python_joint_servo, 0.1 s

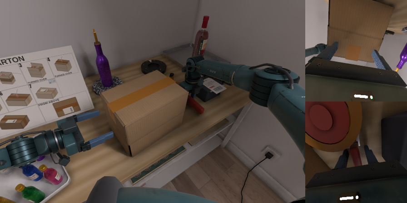R joints 74 33 -92 45 -92 74 -2, 596 -337 757, 0 -1 -100, 26 -97 1, 48. L joints 65 57 -98 109 24 14 38, 451 62 879, 36 -91 -20, 93 37 0, 104. Torso joints 349. Base. Head -15 44. Camera 109 -21 1281, 70 -19 -69, -26 -97 0
right.servo_j([1.299, 0.571, -1.603, 0.785, -1.614, 1.288, -0.038])
right.gripper.move(0.048)
left.servo_j([1.128, 0.988, -1.716, 1.910, 0.423, 0.246, 0.671])
left.gripper.move(0.104)
torso.move(0.349)
base.move(0.000, 0.000, 0.000)
head.move(-0.262, 0.767)

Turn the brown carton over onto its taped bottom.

right.servo_j([1.320, 0.590, -1.602, 0.820, -1.615, 1.308, -0.021])
left.servo_j([1.127, 0.989, -1.716, 1.911, 0.424, 0.246, 0.670])
